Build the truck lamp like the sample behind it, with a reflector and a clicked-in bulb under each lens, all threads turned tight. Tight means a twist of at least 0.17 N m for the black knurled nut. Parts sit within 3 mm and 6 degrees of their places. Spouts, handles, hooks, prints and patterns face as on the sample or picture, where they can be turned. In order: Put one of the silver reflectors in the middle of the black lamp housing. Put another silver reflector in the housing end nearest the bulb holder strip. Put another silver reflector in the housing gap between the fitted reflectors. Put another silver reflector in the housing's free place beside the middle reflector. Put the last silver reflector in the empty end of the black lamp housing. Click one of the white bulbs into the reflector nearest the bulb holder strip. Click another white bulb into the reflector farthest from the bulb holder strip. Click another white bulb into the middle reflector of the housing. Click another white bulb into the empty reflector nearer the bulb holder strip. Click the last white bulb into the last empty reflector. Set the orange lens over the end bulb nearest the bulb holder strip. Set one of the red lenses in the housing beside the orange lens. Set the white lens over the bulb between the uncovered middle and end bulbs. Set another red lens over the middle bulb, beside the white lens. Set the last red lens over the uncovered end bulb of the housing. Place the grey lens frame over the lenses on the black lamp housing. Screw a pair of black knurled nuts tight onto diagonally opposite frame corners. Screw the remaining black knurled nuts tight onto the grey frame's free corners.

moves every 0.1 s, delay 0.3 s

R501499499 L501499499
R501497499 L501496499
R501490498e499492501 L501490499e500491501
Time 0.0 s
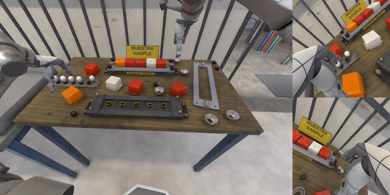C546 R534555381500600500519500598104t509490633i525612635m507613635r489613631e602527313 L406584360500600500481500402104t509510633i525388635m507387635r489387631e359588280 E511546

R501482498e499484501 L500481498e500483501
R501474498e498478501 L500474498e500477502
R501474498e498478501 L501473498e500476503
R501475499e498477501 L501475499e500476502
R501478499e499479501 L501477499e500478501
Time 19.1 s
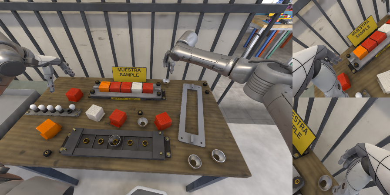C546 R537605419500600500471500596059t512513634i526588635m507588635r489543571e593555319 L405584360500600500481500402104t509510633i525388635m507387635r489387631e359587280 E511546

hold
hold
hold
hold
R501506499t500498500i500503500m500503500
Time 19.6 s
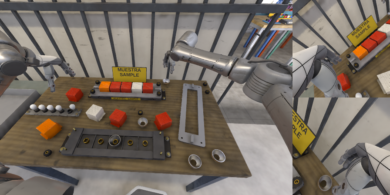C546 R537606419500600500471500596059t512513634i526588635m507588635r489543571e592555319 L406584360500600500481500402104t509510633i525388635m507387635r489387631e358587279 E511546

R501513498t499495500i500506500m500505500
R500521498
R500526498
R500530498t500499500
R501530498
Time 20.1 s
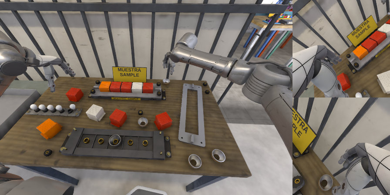C546 R537610419500600500472500596066t512510634i526592635m507592635r489543571e592558319 L406584360500600500481500402104t509510633i525388635m507387635r489387631e359587279 E511546

R501524499
R500516498
R500507498
hold
R501499499
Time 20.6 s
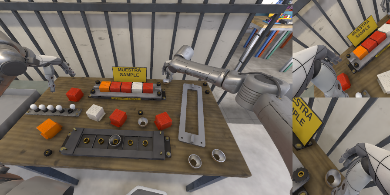C546 R537624419500600500471500596069t512508634i526594635m507593635r489543571e590566318 L406584360500600500481500402104t509510633i525388635m507387635r489387631e359587279 E511546

hold
R501500499t500501500i499498500m500498500
R501504499t501505500i499495500m500495500
R501509499i500495500
R501512499t501504500i500495500m500495500
R501512499t501504500i500495500m500495500
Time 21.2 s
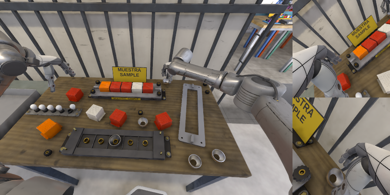C546 R537626419500600500471500596066t512509634i525592635m507591635r489543571e590567318 L406584360500600500481500402104t509510633i525388635m507387635r489387631e359587279 E511546

R501508498t501504500i500495500m500495500
Rt501504500i500495500m500495500
Rt501504500i500495500m500495500
Rt501504500i500495500m500495500
Rt501504500i500495500m500495500
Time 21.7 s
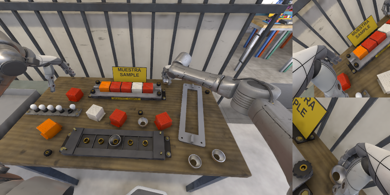C546 R537631419500600500471500596051t513516634i526584635m507583635r489543571e589570317 L406584360500600500481500402104t509510633i525388635m507387635r489387631e359587279 E511546

Rt500501500i500499500m500499500
Rt500506499i500499499m500498499r500500499
R500499499t501511498i500497499m500497498r500500497
Rt501512498i499495499m500495498
Rt501512499i499494500m500494499r500500497
Rt500511499i499493499r500500497
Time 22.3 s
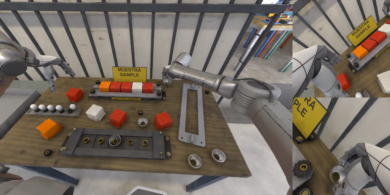C546 R537631419500600500471500596046t513518634i526581635m507580635r489544570e589570318 L406584360500600500481500402104t509510633i525388635m507387635r489387631e359587279 E511546

R501497498t500511499r500500497
R501491498t501511498r500500497e499492502
R501481499t501512498i500495499r500501497
R500468498t501512498r500501497
R497459495t501512498r500501497
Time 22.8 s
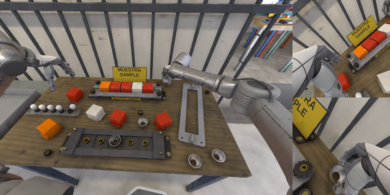C546 R537631419500600500471500596045t513519634i526580635m507579635r489544565e589569318 L406584360500600500481500402104t509510633i525388635m507387635r489387631e359587279 E511546

R488456488t500511498i499494499r500501498
R475459479t500511498
R465472470t500511498r500502499e500487502
R458485465t501512498e495493503
R455494463t501511499e491500503
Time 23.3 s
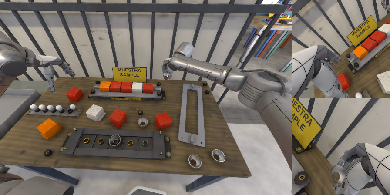C546 R533614416500600500472500596045t513519634i526580635m507580635r489545561e592560318 L406584360500600500481500402104t509510633i525388635m507387635r489387631e359587279 E511546

R453495463t500511499e488501503
R454495462t500511499
R455494462499499500500t501512498
R454494462t501512498
R454494463t501512498
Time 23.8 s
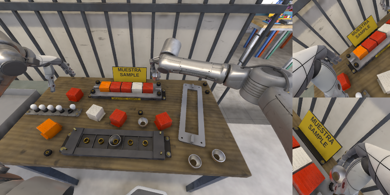C546 R511607399500600501472499596045t513519634i526580635m507579635r489547560e589558320 L406584360500600500481500402104t509510633i525388635m507387635r489387631e359587280 E511546

R454495463t500511498
R455496463t500511498e470499506
R459498466t500511498e471498505
R465502471t501512498
R476508479t501511499
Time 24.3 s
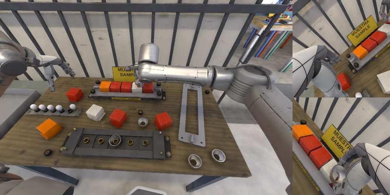C546 R487605380500600500471500596045t513519634i526580635m507580635r489547560e576559323 L406584360500600500481500402104t509510633i525388635m507387635r489387631e359587280 E511546

R487511487t500511499
R496508495t500511499
Rt501512498
Rt501512498
Rt501512498
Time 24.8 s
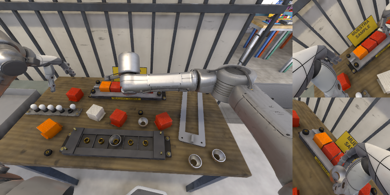C546 R473608370501600500471500596045t513519634i526580635m507579635r489547560e568561324 L406584360500600500481500402104t509510633i525388635m507387635r489387631e359587280 E511546

Rt500511498
Rt500511498 B494503500
Rt500511498 B484507500
Rt500511498 B473512499
Rt500511499 B462517500
R499497495501500500500t500511499 B453521500
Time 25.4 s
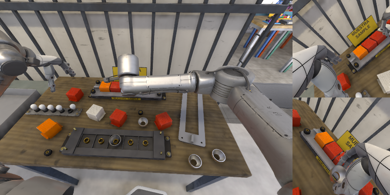C546 R473609369500600499471501596045t513519634i526580635m507580635r489547560e566561322 L406584360500600499481499402104t509510633i525388635m507387635r489387631e357587277 E511546

Rt500511499 B446524500
Rt501512498 B441527499
Rt501512498 B439528499
Rt501512498 B438528499
Rt500511498 B440526500
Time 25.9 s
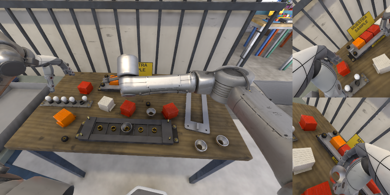C546 R472608369500600500471500596045t513519634i526580635m507579635r489547560e566561321 L406584360500600500481500402104t509510633i525388635m507387635r489387631e357587277 E511546

Rt500511498 B445525500
Rt500511498 B452522500
Rt500511499 B460518500
Rt500511499 B469513500
Rt500511499m500494498 B481509500
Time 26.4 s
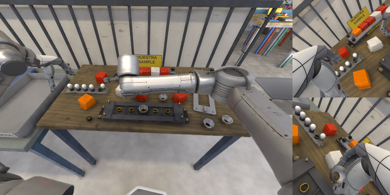C546 R473608370500600500471500596045t513519634i526580635m507580635r489547560e567561323 L406584361500600500481500402104t509510633i525388635m507387635r489387631e358587279 E511546

Rt501512498
Rt501512498
Rt501512498
Rt501512499
Rt501512499
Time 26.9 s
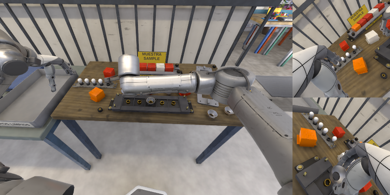C546 R473608370500600500471500596045t513519634i526580635m507579635r489547560e569561325 L406584361500600500481500402104t509510633i525388635m507387635r489387631e360587281 E511546

Rt501512499
Rt501512498
Rt501512498
Rt501512498
Rt501512498
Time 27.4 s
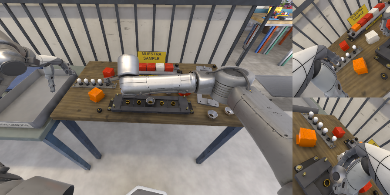C546 R473608370500600500471500596045t513519634i526580635m507579635r489547560e568561324 L406584360500600500481500402104t509510633i525388635m507387635r489387631e359587280 E511546

Rt501512498
R501503498t501512498
R501509498t501512498
R502517499500500499500t501512499
R502523499t501512499
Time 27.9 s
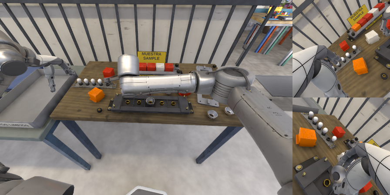C546 R473608370500600500471500596045t513519634i526580635m507579635r489547560e568562324 L406584360500600500481500402104t509510633i525388635m507387635r489387631e359587280 E511546

R502524498500500499500t501512499
R501519497t501512498
R501511498t501512498
R501504498t501512498
R501500499t501512498
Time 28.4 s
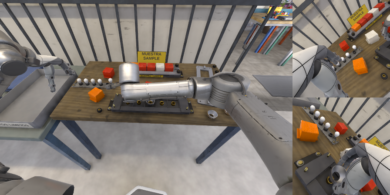C546 R473618369502600500471501596045t513519634i526580635m507579635r489547560e568568323 L406584360500600500481500402104t509510633i525388635m507387635r489387631e359587280 E511546

Rt501512498
Rt501512498
R501501499t501512498
R501504499t501512499
R501506499t501512499
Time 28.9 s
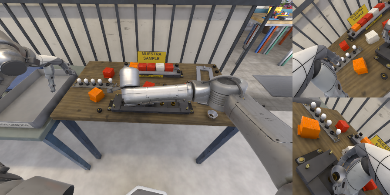C546 R473621369502600500471501596045t513519634i526580635m507579635r489547560e568569322 L406584360500600500481500402104t509510633i525388635m507387635r489387631e359587280 E511546

R501506499t501512499
R501508499t501512498
R501509499t501512498e498504499
R501507499t501512498e497502500
Rt501512498
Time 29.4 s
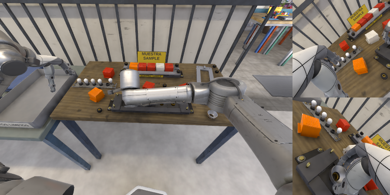C546 R473624369502600500471501596045t513519634i526580635m507579635r489547560e567571322 L406584360500600500481500402104t509510633i525388635m507387635r489387631e359587280 E511546

R501500499t501512498
Rt501512498
Rt501511499i499495500
Rt500505500i500498500m500498500
Rt500499500i500500499m500500501
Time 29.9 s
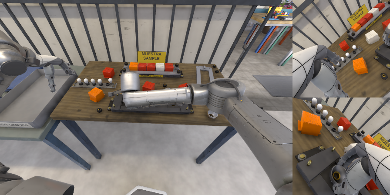C546 R474626369502600500471501596045t513519634i526580635m507579635r489547560e567572322 L406584360500600500481500402104t509510633i525388635m507387635r489387631e359587280 E511546

R501500499i500501500m500501500
Ri500501500
R501499498t500500499i500501500m500501499
Rt500499500i500502500m500502500
R500498499t499495500i500505500m500506500r500499501
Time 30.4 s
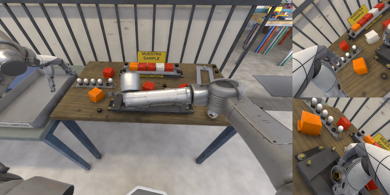C546 R474626369502600500471501596048t513517634i526582635m507581635r489547560e567572322 L406584360500600500481500402104t509510633i525388635m507387635r489387631e359587280 E511546

R500497499t499492500i500509500m500510500r500498505
R501493499t499492500i500510500m500511500r500497507
R502487499t499496500r500498507
R508480502r500499506
R517475505500499501500
R531477510499498501500
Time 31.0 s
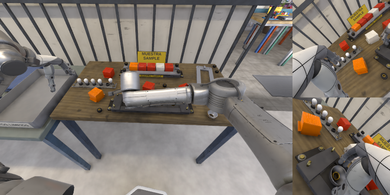C546 R474624369502600500471501596068t512508634i526593635m507593635r489544567e568570322 L406584360500600500481500402104t509510633i525388635m507387635r489387631e359587280 E511546

R542483515500497500500r500500501e536485497
R550490519500496500500
R551495519500496500500
R552498519500496500500
R552499519500496500500
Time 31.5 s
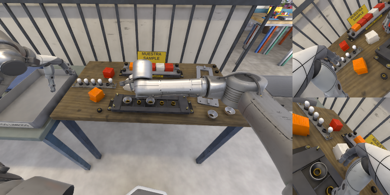C546 R490615376501600500467500594069t512508634i526593635m507594635r489544571e583564321 L406584360500600500481500402104t509510633i525388635m507387635r489387631e359587280 E511546

R552499519500496501500e535493487
R551500519500496501500
R550502519500496500500
R548505517500497500500
R542511515500497500500
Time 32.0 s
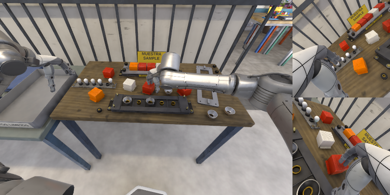C546 R516614386500600500460500592069t512508634i526593635m507594635r489544571e602561314 L406584360500600500481500402104t509510633i525388635m507387635r489387631e359587280 E511546

R535517512500497500500
R525520508
R513519504
R505513501
R501505499
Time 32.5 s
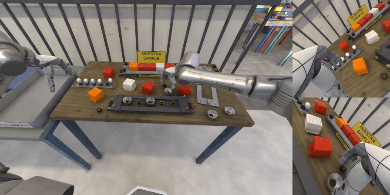C546 R536621393500600499455501589069t512508634i526593635m507594635r489544571e611563309 L406584360500600500481500402104t509510633i525388635m507387635r489387631e358587280 E511546

hold
hold
R501500499i500499500
R501504499t501504500i500495500m500496500e498501501
R500510498t501505500i500494500m500495500e498503500
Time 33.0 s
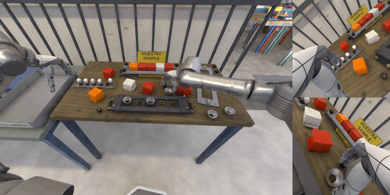C546 R537625394500600500455501589069t512508634i526593635m507594635r489544571e611565308 L406584360500600500481500402104t509510633i525388635m507387635r489387631e359587280 E511546

R500513498t501505500i500494500m500495500
R500513499t501505500i500495500m500495500
R501508499i500495500m500495500
Rt501504500i500495500m500495500
Rt501504500i500495500m500495500
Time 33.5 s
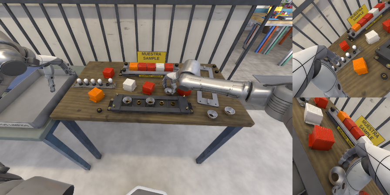C546 R537630394500600499455501589057t513514634i526586635m507588635r489544571e610567308 L406584360500600500481500402104t509510633i525388635m507387635r489387631e359587280 E511546

Rt501504500i500495500m500495500
Rt501504500i500499500m500495500
Rt500499500i500501500m500495500
Rt500503500i499498500m500499500
Rt501508499i499496500m499498499r500500498
